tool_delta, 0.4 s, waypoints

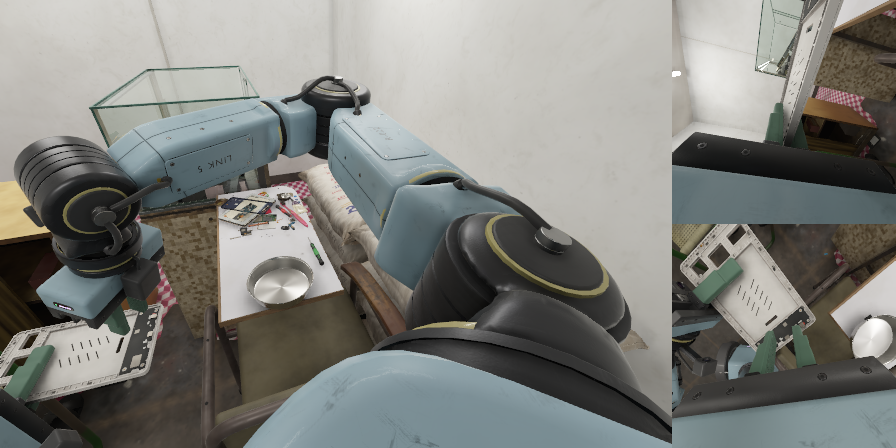R -274 316 248, -26 96 12, 17 -7 98, 24. L -387 365 214, -28 1 96, 0 100 0, 5. Camera 1235, 0 57 82, 100 0 0

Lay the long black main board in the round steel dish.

R497499497516492461500 L500500500500500500495
